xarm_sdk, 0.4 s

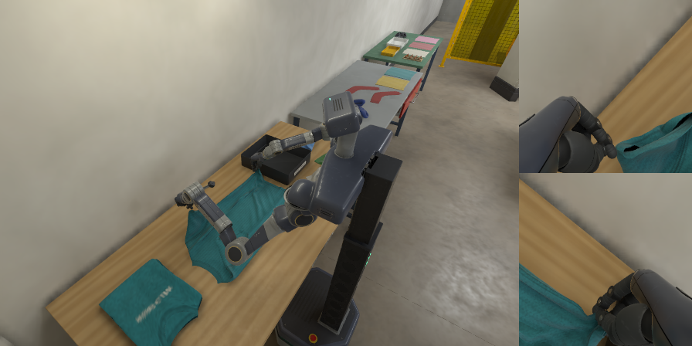R 584 -222 888, 5 0 -100, 100 0 5, 0, tips 20 52 120, 26 59 127, 5 39 118, -10 43 56, -22 41 51. L 626 277 969, 4 -1 -100, -97 25 -4, 0, tips 9 -54 118, 20 -37 117, 7 -45 63, -10 -43 56, -22 -42 51. Base. Camera -198 873 1987, 44 -63 -64, -82 -57 0
right.set_servo_cartesian([584.0, -222.4, 888.2, 177.4, 0.1, 90.1])
right.set_gripper_position(0)
right.move_thumb(20.1, 51.8, 120.4)
right.move_index(26.0, 58.5, 127.3)
right.move_middle(5.0, 38.8, 117.8)
right.move_ring(-10.4, 42.7, 56.2)
right.move_little(-21.8, 41.4, 51.3)
left.set_servo_cartesian([626.1, 277.1, 968.8, -177.6, -0.2, -104.6])
left.set_gripper_position(0)
left.move_thumb(9.4, -54.5, 118.0)
left.move_index(19.6, -37.0, 117.0)
left.move_middle(6.6, -45.4, 62.8)
left.move_ring(-10.5, -42.5, 56.2)
left.move_little(-22.0, -42.1, 51.2)
base.move(0.0, 0.0, 0.0)

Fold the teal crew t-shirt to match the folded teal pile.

right.set_servo_cartesian([603.4, -222.3, 879.9, 179.4, 0.1, 90.1])
right.move_thumb(20.6, 78.3, 102.9)
right.move_index(18.4, 32.6, 115.7)
right.move_middle(4.6, 37.1, 116.1)
right.move_ring(-10.6, 42.9, 55.9)
right.move_little(-21.4, 41.3, 51.3)
left.set_servo_cartesian([670.2, 277.8, 948.2, -175.3, 0.2, -100.5])
left.move_thumb(15.5, -43.6, 125.0)
left.move_index(16.7, -52.4, 125.9)
left.move_middle(6.6, -43.4, 73.8)
left.move_ring(-9.5, -40.5, 66.2)
left.move_little(-21.0, -39.1, 59.2)
